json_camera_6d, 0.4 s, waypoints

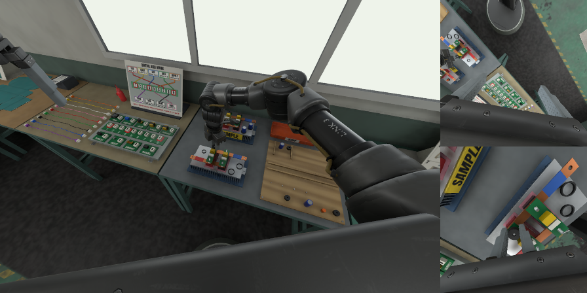R -24 -4 750, 0 61 79, 58 65 -50, 24. L -366 -75 275, 0 61 79, -94 28 -22, 110. Base. Camera 1533, 0 -61 -79
{"right": {"position": [-0.024, -0.004, 0.750], "rotation": [0.816, -0.458, 0.353, 0.579, 0.646, -0.497], "gripper": 0.024}, "left": {"position": [-0.366, -0.075, 0.275], "rotation": [0.351, 0.741, -0.573, -0.936, 0.275, -0.218], "gripper": 0.110}, "base": [0.000, 0.000, 0.000]}

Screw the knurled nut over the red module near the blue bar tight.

{"right": {"position": [-0.027, -0.006, 0.751], "rotation": [0.324, -0.750, 0.577, 0.946, 0.257, -0.196], "gripper": 0.038}, "left": {"position": [-0.366, -0.075, 0.275], "rotation": [0.352, 0.740, -0.573, -0.936, 0.275, -0.218], "gripper": 0.110}, "base": [0.000, 0.000, 0.000]}
